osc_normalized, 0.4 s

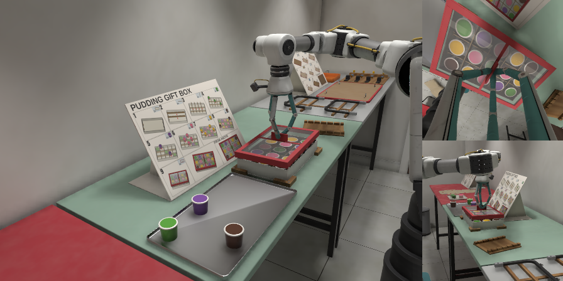R 448 -153 98, -3 -1 -100, -7 -100 2, 0, tips 0 -9 199, 4 4 199, -4 4 199. Base. Camera 117 819 482, 49 -79 -37, -86 -52 -4

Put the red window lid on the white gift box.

[-0.021, -0.015, -0.035, 0.007, -0.002, -0.001, 0.70, 0.000, 0.000, 0.000, 0.000, 0.000, 0.000, 0.000, 0.000, 0.000, 0.000, 0.000, 0.000]
